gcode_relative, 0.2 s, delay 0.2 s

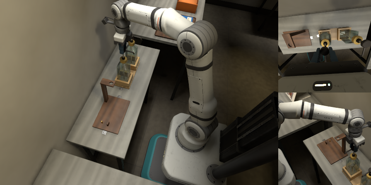R 520 -266 286, 0 0 -100, -1 -100 0, 29. Camera 269 402 948, 12 -54 -83, -96 -28 5

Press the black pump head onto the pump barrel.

G91 G1 X0.4 Y-0.3 Z-0.3 A0.0 B0.0 C0.0 S19.6
